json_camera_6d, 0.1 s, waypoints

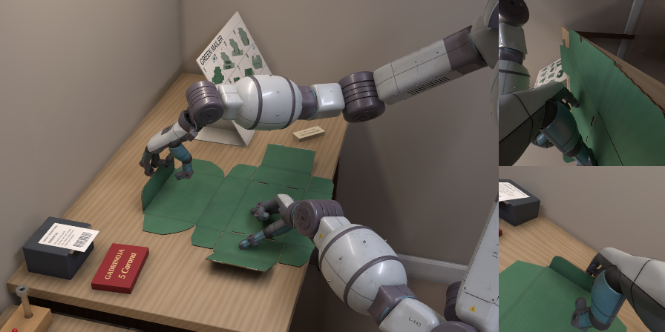R -213 31 1744, 6 84 53, -96 -10 27, 31, tips 24 26 133, 22 101 147, 9 54 93. L 5 149 1632, -82 37 44, -20 54 -82, 82, tips 20 13 152, 21 -126 154, 8 -54 93. Base. Camera 1028, 1 -84 -54
{"right": {"position": [-0.213, 0.031, 1.744], "rotation": [-0.279, 0.525, -0.804, -0.958, -0.101, 0.267], "gripper": 0.031, "thumb": [0.024, 0.026, 0.133], "index": [0.022, 0.101, 0.147], "middle": [0.009, 0.054, 0.093]}, "left": {"position": [0.005, 0.149, 1.632], "rotation": [0.542, 0.755, 0.369, -0.196, 0.540, -0.818], "gripper": 0.082, "thumb": [0.020, 0.013, 0.152], "index": [0.021, -0.126, 0.154], "middle": [0.008, -0.054, 0.093]}, "base": [0.000, 0.000, 0.000]}

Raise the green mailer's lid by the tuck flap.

{"right": {"position": [-0.216, 0.034, 1.747], "rotation": [-0.284, 0.522, -0.804, -0.956, -0.093, 0.278], "gripper": 0.026, "thumb": [0.024, 0.028, 0.135], "index": [0.023, 0.091, 0.146], "middle": [0.009, 0.054, 0.089]}, "left": {"position": [0.005, 0.160, 1.637], "rotation": [0.555, 0.750, 0.360, -0.187, 0.535, -0.824], "gripper": 0.067, "thumb": [0.036, 0.007, 0.154], "index": [0.028, -0.113, 0.158], "middle": [0.008, -0.054, 0.093]}, "base": [0.000, 0.000, 0.000]}
